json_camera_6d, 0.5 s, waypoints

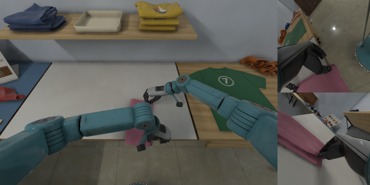R 52 51 710, -30 58 76, -94 -32 -13, 0, tips 17 38 126, 19 54 126, 4 50 126. L 76 213 570, -21 60 77, -98 -8 -20, 40, tips 15 -20 124, 21 -74 125, 4 -75 125. Base. Head 0 50. Camera 607, 0 -65 -76
{"right": {"position": [0.052, 0.051, 0.710], "rotation": [-0.171, 0.751, -0.638, -0.938, -0.322, -0.128], "gripper": 0.000, "thumb": [0.017, 0.038, 0.126], "index": [0.019, 0.054, 0.126], "middle": [0.004, 0.050, 0.126]}, "left": {"position": [0.076, 0.213, 0.570], "rotation": [0.059, 0.794, -0.605, -0.975, -0.083, -0.205], "gripper": 0.040, "thumb": [0.015, -0.020, 0.124], "index": [0.021, -0.074, 0.125], "middle": [0.004, -0.075, 0.125]}, "base": [0.000, 0.000, 0.000], "head": [-0.001, 0.867]}

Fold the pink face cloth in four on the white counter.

{"right": {"position": [0.053, 0.051, 0.710], "rotation": [-0.171, 0.751, -0.638, -0.938, -0.322, -0.128], "gripper": 0.000, "thumb": [0.017, 0.064, 0.116], "index": [0.019, 0.039, 0.120], "middle": [0.005, 0.041, 0.121]}, "left": {"position": [0.072, 0.194, 0.539], "rotation": [0.118, 0.805, -0.581, -0.984, 0.014, -0.180], "gripper": 0.076, "thumb": [0.015, -0.002, 0.124], "index": [0.021, -0.093, 0.125], "middle": [0.004, -0.092, 0.125]}, "base": [0.000, 0.000, 0.000], "head": [-0.001, 0.864]}
